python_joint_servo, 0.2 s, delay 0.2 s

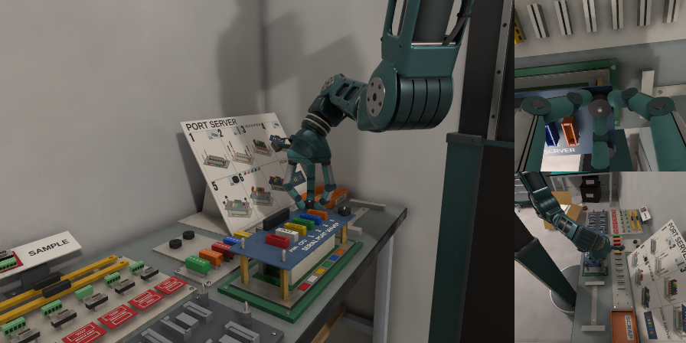R joints 106 9 90 40 -105 87, 54 -341 90, -1 1 -100, -100 6 1, 22, tips 0 -20 151, 16 9 151, -17 10 152. Torso joints 813. Base. Camera 415 270 320, -35 -91 -22, -93 37 -3
arm.servo_j([1.845, 0.151, 1.577, 0.699, -1.830, 1.514])
arm.gripper.move(0.022)
arm.move_thumb(0.000, -0.020, 0.151)
arm.move_index(0.016, 0.009, 0.151)
arm.move_middle(-0.017, 0.010, 0.152)
torso.move(0.813)
base.move(0.000, 0.000, 0.000)

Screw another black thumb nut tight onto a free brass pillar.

arm.servo_j([1.798, -0.018, 1.782, 0.517, -1.302, 2.282])
arm.gripper.move(0.006)
arm.move_thumb(0.000, -0.012, 0.148)
arm.move_index(0.007, 0.004, 0.147)
arm.move_middle(-0.005, 0.003, 0.147)
